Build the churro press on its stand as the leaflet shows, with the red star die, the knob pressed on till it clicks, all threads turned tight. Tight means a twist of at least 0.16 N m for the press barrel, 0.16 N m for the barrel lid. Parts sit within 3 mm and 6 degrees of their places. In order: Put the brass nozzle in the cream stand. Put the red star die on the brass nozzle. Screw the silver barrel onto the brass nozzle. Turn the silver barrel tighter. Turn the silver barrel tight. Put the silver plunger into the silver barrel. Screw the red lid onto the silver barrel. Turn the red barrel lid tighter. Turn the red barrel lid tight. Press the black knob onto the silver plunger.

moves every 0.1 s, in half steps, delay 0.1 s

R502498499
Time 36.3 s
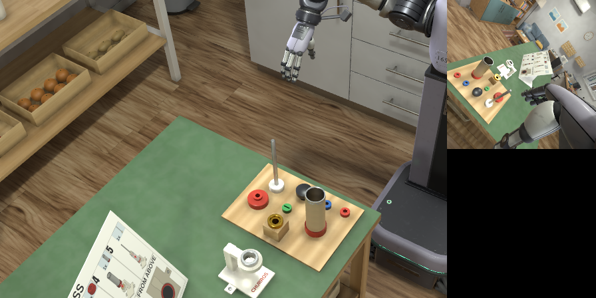C547 R525765559500600500441500419081t513490603i518589604m503590605r489590602e545750647

hold
Ri501500500r500491501
Rm501500500r500464495
Ri502500500m502500500r502446473
Rr502455456
Rr502478459
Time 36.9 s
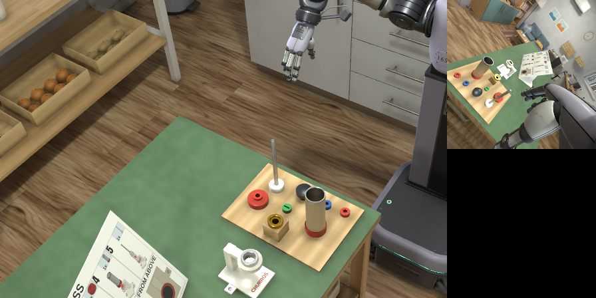C547 R525765559500600500441500419081t513490603i519589604m505590605r490545589e545750647

Rr501496477
hold
Rr500500497
R504494499
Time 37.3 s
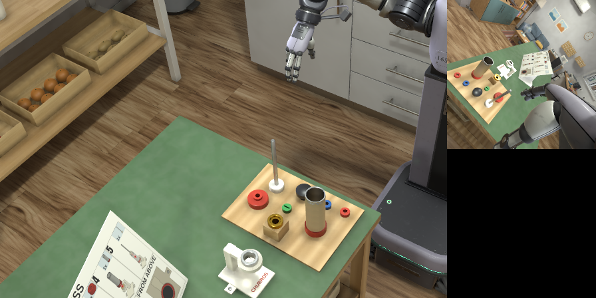C547 R525765559500600500441500419081t513489603i520589604m505590605r492534557e545750647

R504480499e500482500
R502462499e500464500
R502448499e500450500
R502446499e500448500
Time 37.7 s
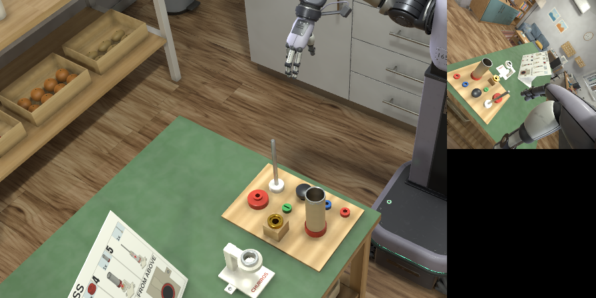C547 R525760559500600500441500419081t513489603i520589604m505590605r491534555e545744647

R502456499e499454502
R502472499
hold
hold
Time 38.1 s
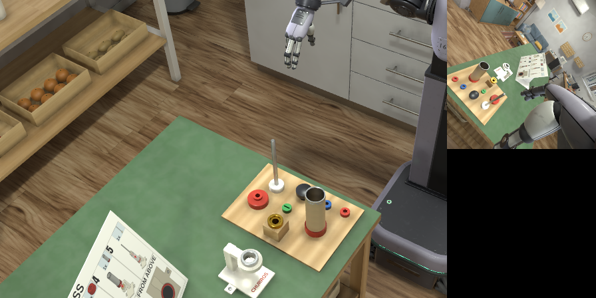C547 R525754559500600500441500419081t513489603i520589604m505590605r491534555e545739648

hold
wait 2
B501501499
B503505496
B505509493
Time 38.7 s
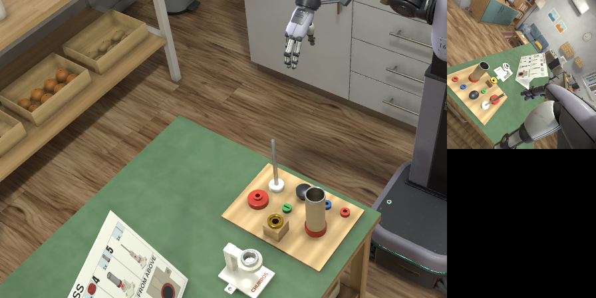C547 R525754559500600500441500419081t513489603i520589604m505590605r491534555e545738647

B507513489
B509516486
B512520483
B514524480
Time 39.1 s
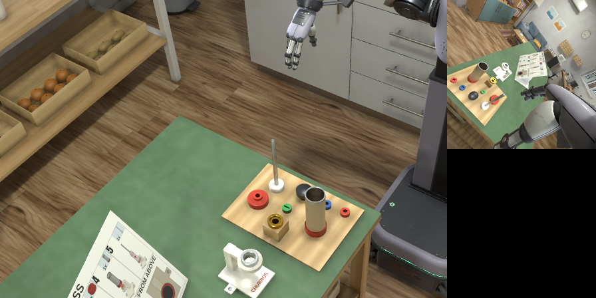C547 R526754557500600500438500421081t513489603i520589604m505590605r491534555e550738644

B516528476
B518532473
B521535471
B523538468
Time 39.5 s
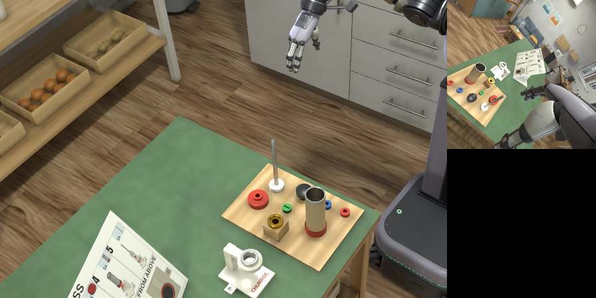C547 R527754554500600500433500426081t513489603i520589604m505590605r491534555e559738638

R501500496 B525541465
B526544462
B528547460
B530549458
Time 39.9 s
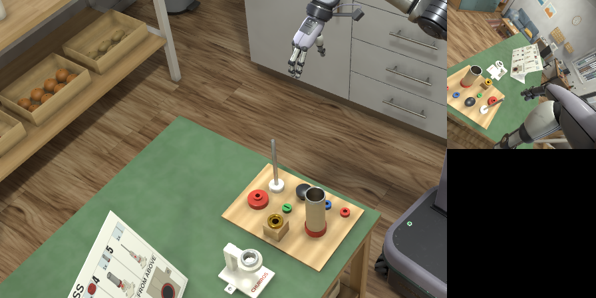C547 R529754548500600500426500433081t513489603i520589604m505590605r491534555e567738630

B532552456
B533554453
B534556451
B536558450
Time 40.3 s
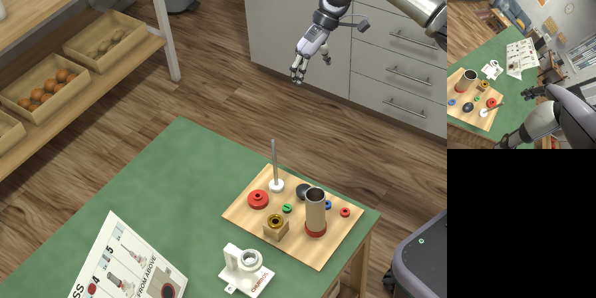C547 R530754540500600500418500443081t513489603i520589604m505590605r491534555e578738617

B537560449
B538561448
B538562447
B539563445
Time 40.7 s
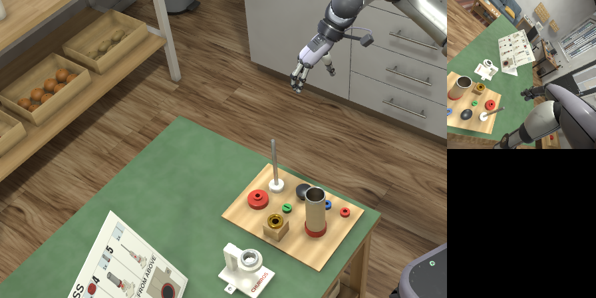C547 R530754531500600500410500456081t513489603i520589604m505590605r491534555e590738600

B540564444
B541564444
B541565445
B540565444
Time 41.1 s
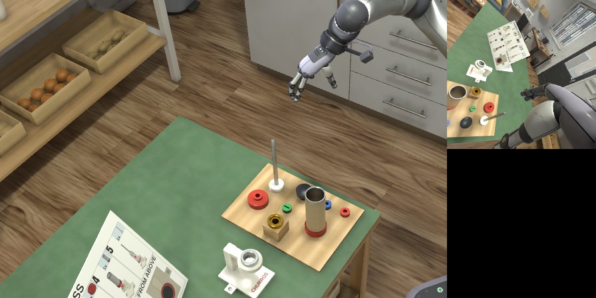C547 R529754522500600500404500472081t513489603i520589604m505590605r491534555e599738580

B540565444
B540564444
B540564445
B539563446
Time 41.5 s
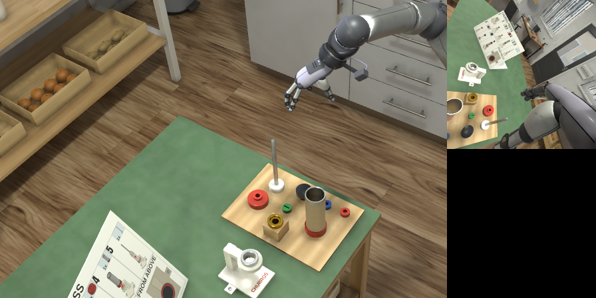C547 R526754513500600500401500488081t513489603i520589604m505590605r491534555e605738558

B539562447
B538560448
B536559449
B535558450
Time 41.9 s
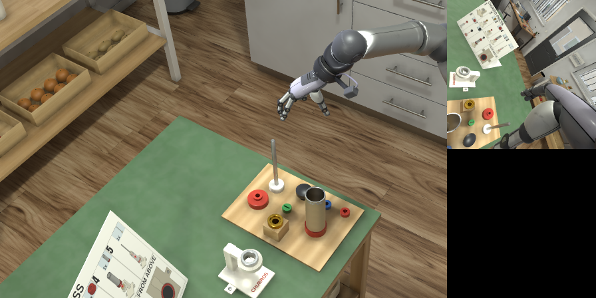C547 R521754504500600500400500504081t513489603i520589604m505590605r491534555e606738536

B534556452
B533553454
B531551456
B530549458
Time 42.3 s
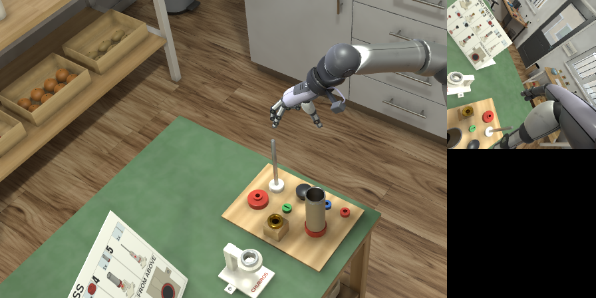C547 R517754497500600500402500518081t513489603i520589604m505590605r491534555e605738517

B528546461
B526543463
B524540466
B522537469
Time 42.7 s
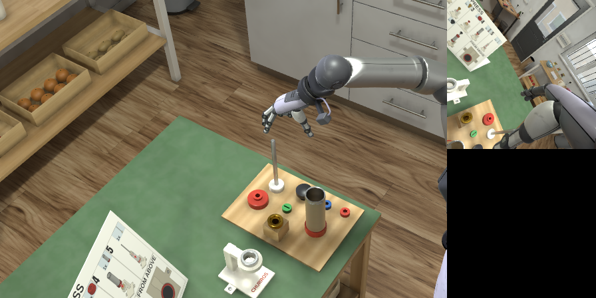C547 R511754492500600500405500531081t513489603i520589604m505590605r491534555e601738498

B520534471
B517530474
B515527477
B513523481
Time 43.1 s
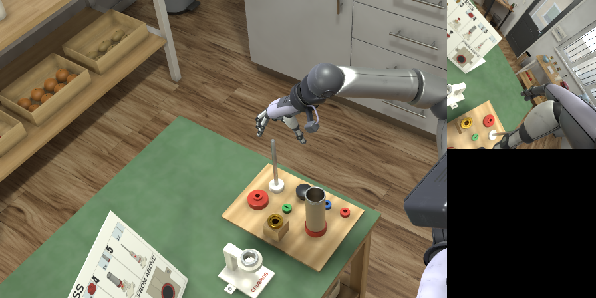C547 R508754489500600500408500538081t513489603i520589604m505590605r491534555e599738490

B512519484
B509515487
B507512490
B504508493
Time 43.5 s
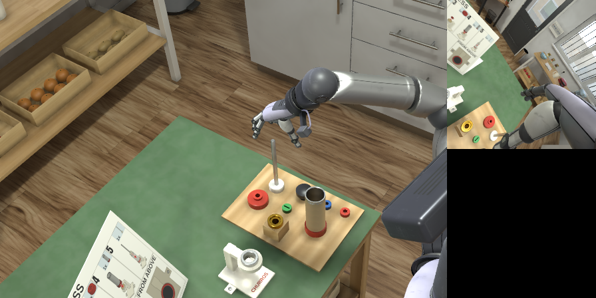C547 R505754487500600500410500543081t513489603i520589604m505590605r491534555e596738483

hold
hold
hold
hold
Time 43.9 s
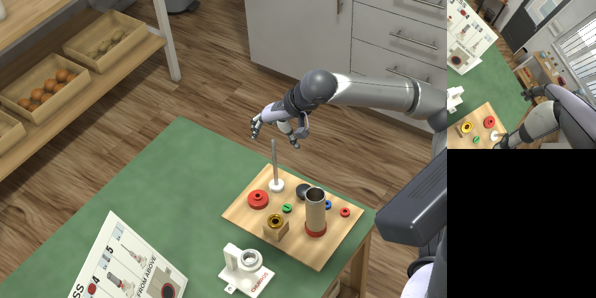C547 R505754487500600500410500544081t513489603i520589604m505590605r491534555e595738482

hold
R497512497500502500500t500502501i500497501m500498500
R498528499500506500500t500510501i500487501m500490500
R497560503500512500500t500511501m500488500
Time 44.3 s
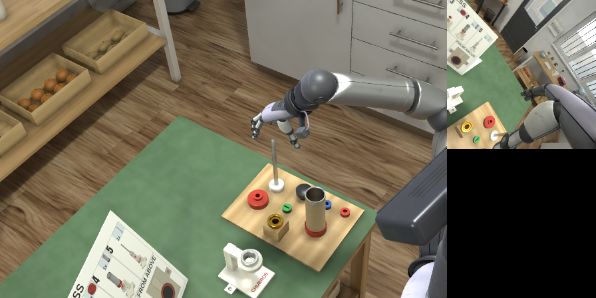C547 R505754487500600500410500544081t513490603i520589604m505589605r491534555e596738482

R495588504500518500500t500507501i500495500m500489500
R491616505500522500500t500504500i500498500m500495500
R490632503502526499500t500504500i500498500
R489642505500528500500t500515500i500492500m500495499r500500498
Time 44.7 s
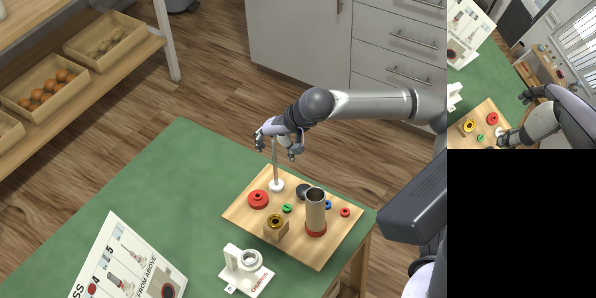C547 R504768488500600500415500553066t513500605i520578606m505577605r491534555e597743483

R489644505500528500500t500503500i500499500m500498500r501500500e489532512
R489644505500528500500t500499500m500501500r500500501e476530511
R491644505502526499500m500502501r500500501
R491640505502526499500
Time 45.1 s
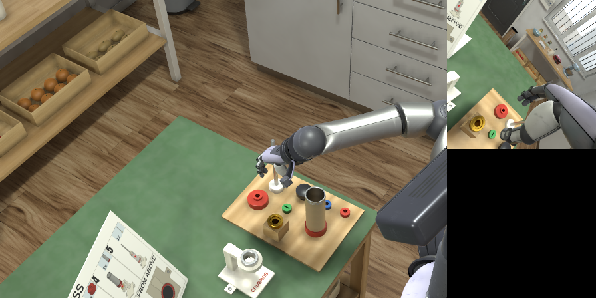C547 R502794489500600500425501567056t513506605i520574606m505575605r492534555e595748485

R490630503501524502500
R492610502501520502500t500499500
R496588501501514502500
R498564501
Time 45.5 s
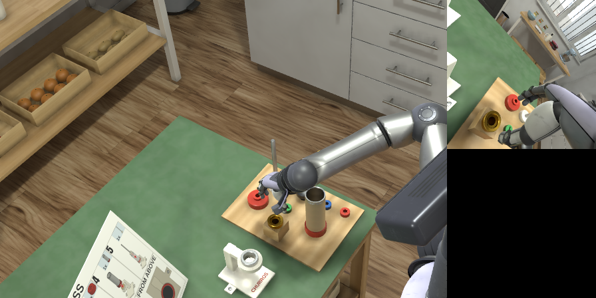C547 R500817490500600500436500577060t513503605i520576606m505576606r492534555e587750486

R499546498
R501526498
R501512498
hold
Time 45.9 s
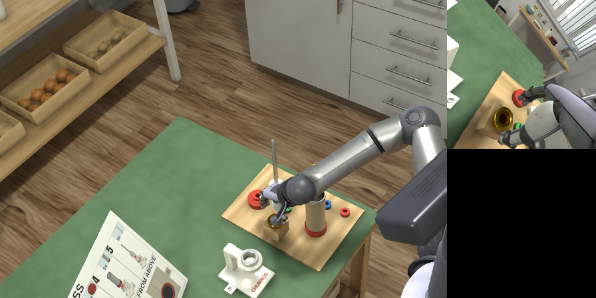C547 R500827491500600500439500579061t513503605i520576606m505576606r492534555e583752487

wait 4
R499496496
hold
hold
hold
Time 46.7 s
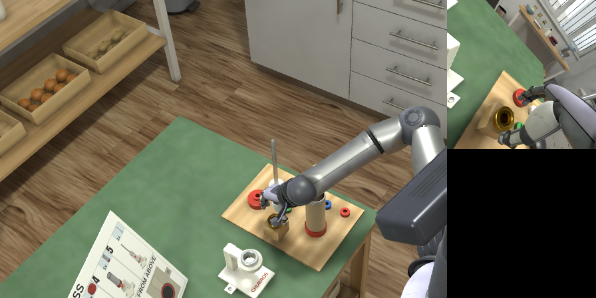C547 R500827491500600500439500579061t513503605i520576606m505576606r492534555e583752487

R501504498t500503500i500497500m500496500
R501512498t500504500i500496500m500495500
R501526498
R501536498t500504500i500496500m500495500
R501534498t500503500i500496500m500495500
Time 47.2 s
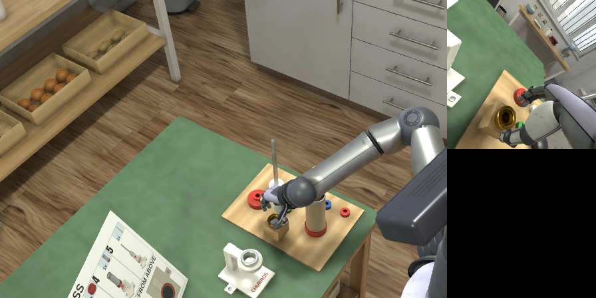C547 R500829490500600500439500579054t513506605i520572606m505572606r492534555e582753487

R502526499t500503500i500496500m500495500
R499514498t500504500i500496500m500494500
Ri500495500m500494500
Rt500504500i500495500m500494500
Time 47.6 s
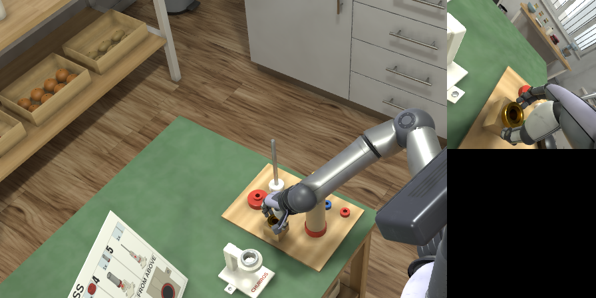C547 R501835491500600500439500579045t513509605i520568606m505566606r492534555e580754487

Rt500504500i500495500m500499500
R501498498t500504500i500494500
Rt500501500i500499500m500501499
Rt500506499i500496499m500494498
R501496498t501512498i499493498m500491497r500500498
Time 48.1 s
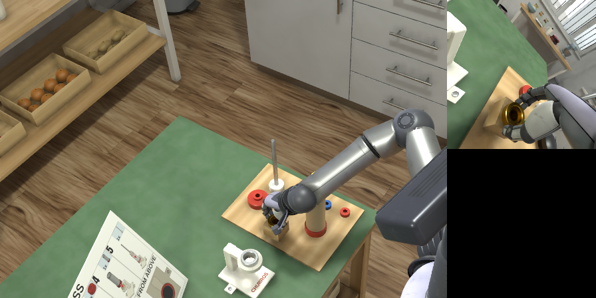C547 R500835491500600500439500579039t513513605i520564606m505564606r492534555e580754487

R501484498m500492498
R501466498t501512498i499492499r500500497
R498434494500496500500t500514497m500492498
R497410490500490500500t500516497i499491499r500500498e535482498
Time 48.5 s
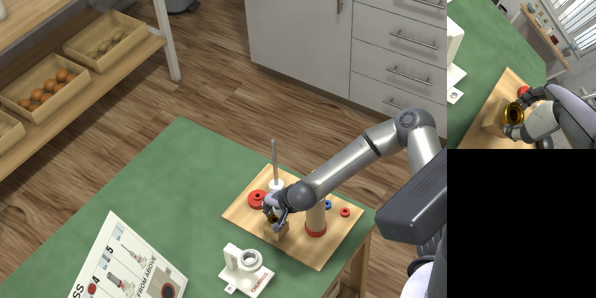C547 R500830491500600500438500579036t513514605i520563605m505562605r492534553e582753487

R492402480500470500500i499491498m500491498r500500498e543484497
R485412465499448498500t501516497r500500498e541492498
R477434451499422498500r500500498e533494498
R471450440500404500500
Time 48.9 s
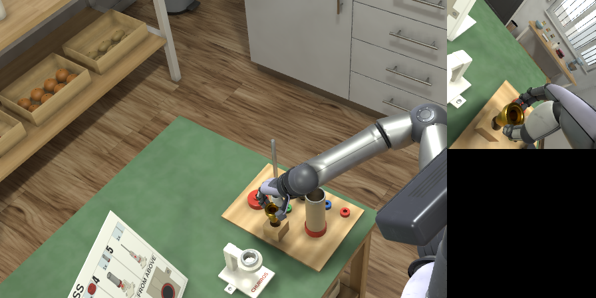C547 R498815486501600500419501559035t513514604i520562605m505561605r492534550e588751486

R468462435500394500500r500501498
R467464433500390500500
R464466429500390500500e468494499
R462470424499392502500
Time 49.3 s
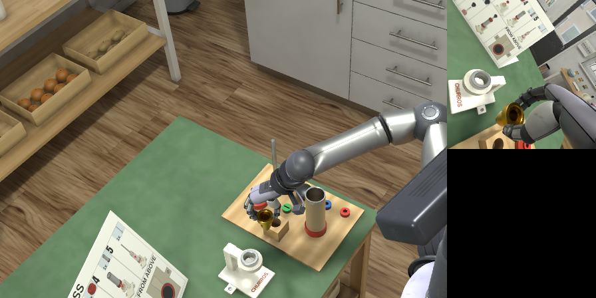C547 R493809474502600501400502497035t513514604i520562605m505561605r492535548e587748486

R460480418498396501500r500501499
R460488418498404501500
R465494427498422501500
R472498442499442502500
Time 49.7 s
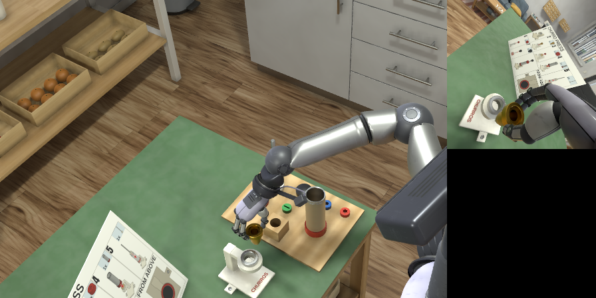C547 R487807462501600501415501447035t513514604i520562605m505561605r492535548e578749486

R485506463499466502500
R494514481500484500500
R500514492
hold
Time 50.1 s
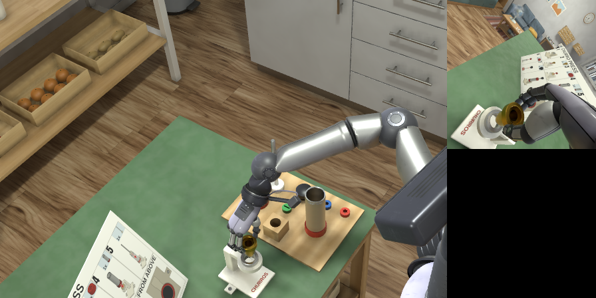C547 R484808456501600500428501431035t513514604i520562605m505561605r492536548e570750485

hold
hold
R499504498501500502500
R499514498
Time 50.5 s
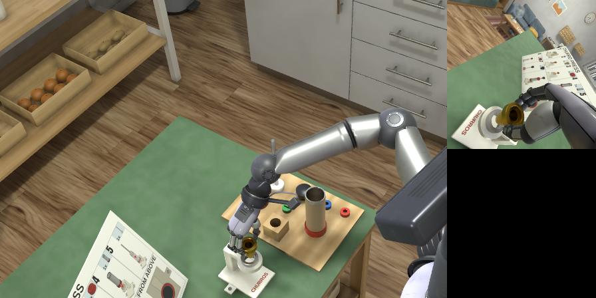C547 R483809456501600500428501430035t513514604i520562605m505561605r492536548e570750484

R499530498501500504500
R499542496
R499544496
R499538496
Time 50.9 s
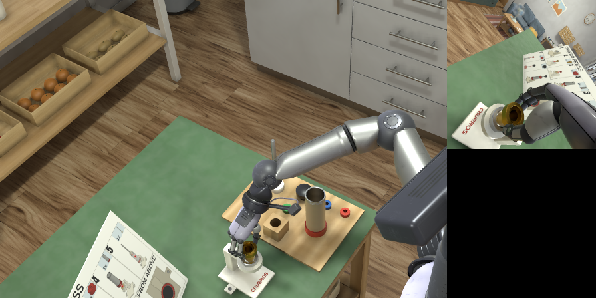C547 R483816456499600501428500430035t513514604i520562605m505561605r492536548e569752485

R499530498e499516502
R501522498e499516502
hold
R501502498
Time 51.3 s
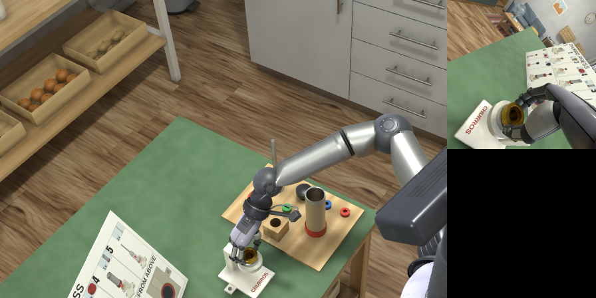C547 R483821456499600501428500430035t513514604i520562605m505561605r492536548e568755485

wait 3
Rt501513498i499494499m500494498
Rt500504500i500498500m500498500
Rt500499500i500501500m500501500
R499494498t500498500i500502500m500502500
R499484498t500497500i500503500m500503500
R502472499t500496500i500504500m500504500
R517462507t500493500i500508500m500509500r500499503
